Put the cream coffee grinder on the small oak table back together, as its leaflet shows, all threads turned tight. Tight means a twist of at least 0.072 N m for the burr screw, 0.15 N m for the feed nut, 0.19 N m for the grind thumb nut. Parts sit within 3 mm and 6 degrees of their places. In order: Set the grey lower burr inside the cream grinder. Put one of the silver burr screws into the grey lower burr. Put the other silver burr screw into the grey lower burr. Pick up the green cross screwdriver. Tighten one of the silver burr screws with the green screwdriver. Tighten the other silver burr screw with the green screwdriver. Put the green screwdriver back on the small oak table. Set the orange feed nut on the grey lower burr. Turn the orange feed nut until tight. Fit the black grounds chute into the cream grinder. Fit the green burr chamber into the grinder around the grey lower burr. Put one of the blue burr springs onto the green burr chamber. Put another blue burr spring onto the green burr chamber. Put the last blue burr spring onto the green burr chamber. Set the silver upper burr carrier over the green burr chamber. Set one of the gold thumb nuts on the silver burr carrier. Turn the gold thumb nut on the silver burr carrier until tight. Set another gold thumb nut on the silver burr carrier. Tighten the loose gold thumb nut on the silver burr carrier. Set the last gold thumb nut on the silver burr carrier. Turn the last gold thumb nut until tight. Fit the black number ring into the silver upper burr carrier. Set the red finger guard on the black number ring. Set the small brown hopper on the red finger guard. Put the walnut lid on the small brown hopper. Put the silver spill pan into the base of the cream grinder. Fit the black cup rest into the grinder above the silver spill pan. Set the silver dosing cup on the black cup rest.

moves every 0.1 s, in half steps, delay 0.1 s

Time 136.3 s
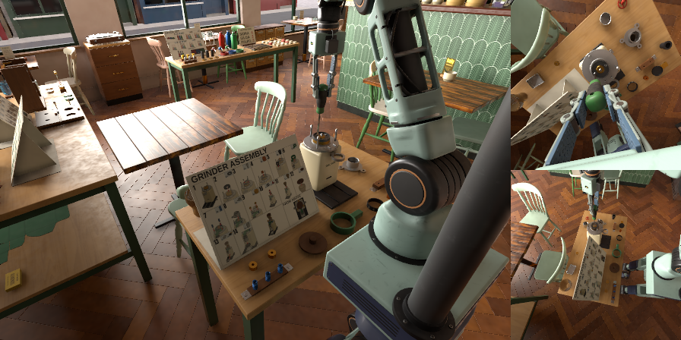C534 R550580489500600498599500516032e553502403

R500504500500538500500
R500500500500492500500
hold
hold
hold
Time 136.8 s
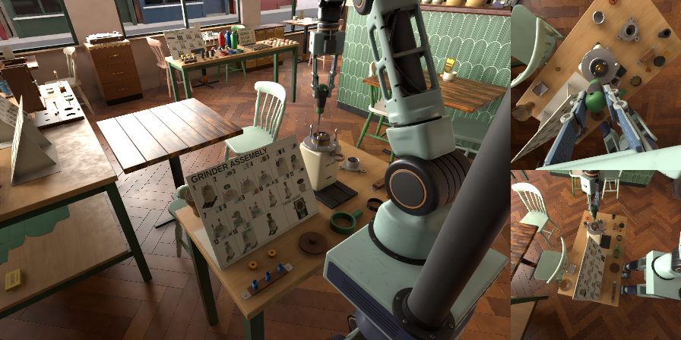C534 R550580489500600498600500506032e552502403

hold
R504484497498494499500
R511468492498484499500
R536472472498468499500
R562486449500454500500
R570500438500446500500
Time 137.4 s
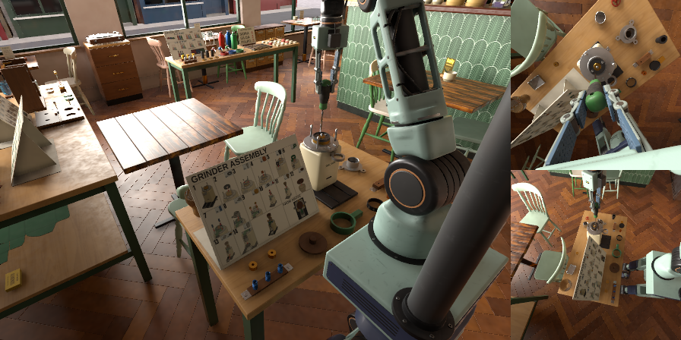C534 R553576486501600497598499519032e555500400

R566514440500444500500
R542548464498444499500
R519578485498446499500
R505592498499446497500
R503594499501448498500
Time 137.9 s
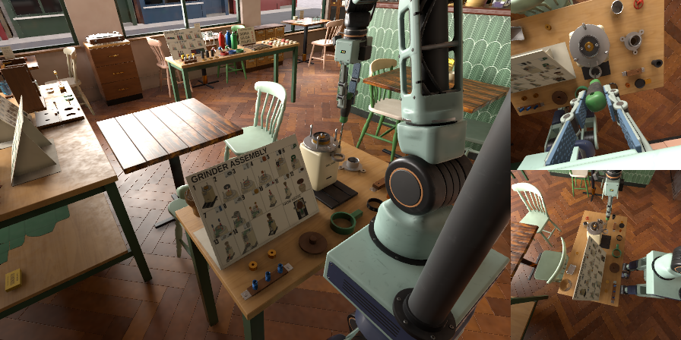C534 R567586474502600499576499566032e562494390

R500592500500468500500
R498590499
R499572502500498500500
R500548500
R500522500
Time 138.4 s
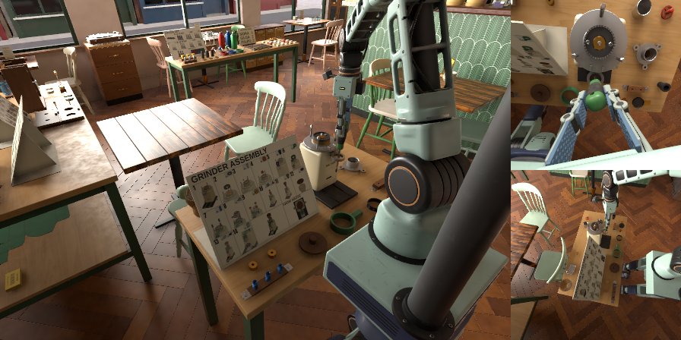C534 R567610474503600499557499582032e561498398

hold
hold
R502514501
R504530502499500502500
R502538501
